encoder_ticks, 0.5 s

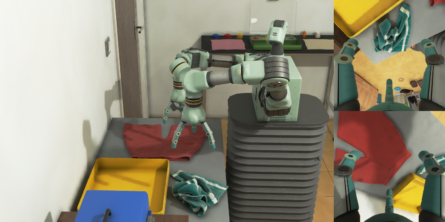R joints 96 2 -80 90 -128 125 134, 445 74 976, 0 0 -100, -1 100 0, 141, tips 0 -79 147, 68 39 147, -68 39 147. L joints -8 133 5 109 -75 87 -98, 376 426 1061, 0 0 -100, 0 -100 0, 142, tips 0 82 147, 71 -41 147, -71 -41 147. Torso joints 295. Base. Camera 342 1838 1891, 8 -89 -45, -100 -8 -2
3140,2073,1137,3067,595,3465,3575,141,0,-79,147,68,39,147,-68,39,147,1954,3560,2102,3283,1189,3034,935,142,0,82,147,71,-41,147,-71,-41,147,295,0,0,2048

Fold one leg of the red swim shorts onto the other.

3133,2127,1120,3174,611,3440,3487,103,0,-63,147,48,28,147,-48,28,147,1954,3560,2102,3283,1189,3034,935,142,0,82,147,71,-41,147,-71,-41,147,295,0,0,2048
